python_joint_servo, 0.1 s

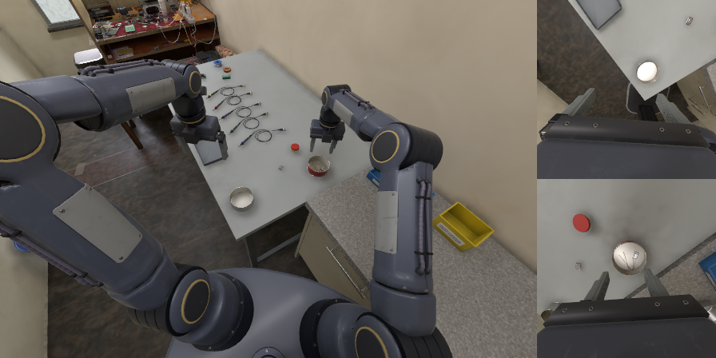R joints -14 66 0 46 -21 74 17, 642 -71 102, 0 0 -100, 7 -100 0, 63. L joints 0 13 -1 98 -21 70 6, 429 283 238, 0 0 -100, 0 -100 0, 110. Torso joints 507. Camera 44 15 710, 57 11 -82, 20 -98 0
right.servo_j([-0.243, 1.155, 0.006, 0.798, -0.359, 1.298, 0.293])
right.gripper.move(0.063)
left.servo_j([-0.004, 0.224, -0.023, 1.707, -0.367, 1.227, 0.109])
left.gripper.move(0.110)
torso.move(0.507)

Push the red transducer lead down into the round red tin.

right.servo_j([-0.246, 1.148, 0.007, 0.798, -0.359, 1.299, 0.293])
right.gripper.move(0.067)
